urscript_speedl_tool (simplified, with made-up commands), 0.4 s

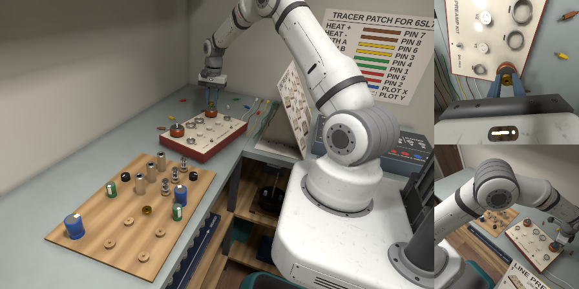R 2 428 1042, 0 100 0, -96 0 28, 23. Base. Camera 537, 3 52 85, 100 -6 0

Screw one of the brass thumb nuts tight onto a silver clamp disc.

speedl(in_tool([0.000, 0.002, 0.009, 0.00, 0.00, 0.00]), a=5)
rq_move(224)
set_base([0.000, 0.000, 0.000])
